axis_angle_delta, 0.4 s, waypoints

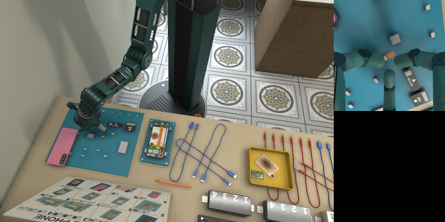R 523 79 22, -11 -11 -99, -96 27 8, 18, tips 0 -17 136, 15 9 137, -15 9 136. Base. Camera 546 582 860, -31 -37 -88, -75 67 -1

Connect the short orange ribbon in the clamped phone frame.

position: -0.3 -0.3 -2.4; rotation: 0.00 0.00 -1.00 3.9; gripper: 1.8; thumb: 0.0 0.0 0.0; index: 0.0 0.0 0.0; middle: 0.0 0.0 0.0
base: 0.0 0.0 0.0
